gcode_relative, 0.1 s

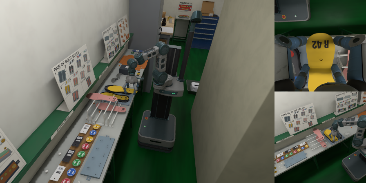R 388 -297 991, 1 0 -100, 68 -74 0, 92, tips 0 -55 157, 55 0 157, 0 56 158, -55 0 158. Base. Camera 1645 -35 1855, -82 -13 -56, -20 98 5

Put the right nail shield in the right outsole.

G91 G1 X-14.4 Y-14.4 Z-9.5 A0.0 B0.0 C0.0 S76.9
